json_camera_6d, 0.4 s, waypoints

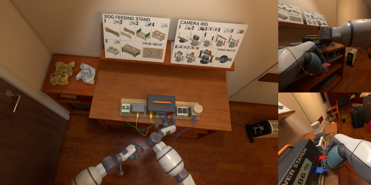R 236 206 1399, 9 -55 83, 99 17 1, 6, tips 19 40 152, 24 76 155, 9 56 79. L 14 437 1308, 68 26 69, -42 91 7, 0, tips 21 -44 153, 24 -73 154, 9 -55 79. Base. Camera 2181, 1 -38 -93
{"right": {"position": [0.236, 0.206, 1.399], "rotation": [0.141, -0.822, -0.553, 0.986, 0.165, 0.005], "gripper": 0.006, "thumb": [0.019, 0.040, 0.152], "index": [0.024, 0.076, 0.155], "middle": [0.009, 0.056, 0.079]}, "left": {"position": [0.014, 0.437, 1.308], "rotation": [0.604, 0.332, -0.725, -0.418, 0.906, 0.067], "gripper": 0.000, "thumb": [0.021, -0.044, 0.153], "index": [0.024, -0.073, 0.154], "middle": [0.009, -0.055, 0.079]}, "base": [0.000, 0.000, 0.000]}

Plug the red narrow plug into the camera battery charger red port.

{"right": {"position": [0.234, 0.219, 1.379], "rotation": [0.141, -0.822, -0.552, 0.986, 0.165, 0.005], "gripper": 0.012, "thumb": [0.019, 0.035, 0.152], "index": [0.023, 0.080, 0.155], "middle": [0.009, 0.055, 0.080]}, "left": {"position": [0.029, 0.431, 1.310], "rotation": [0.649, 0.268, -0.712, -0.349, 0.936, 0.035], "gripper": 0.000, "thumb": [0.023, -0.054, 0.150], "index": [0.026, -0.063, 0.151], "middle": [0.009, -0.055, 0.079]}, "base": [0.000, 0.000, 0.000]}
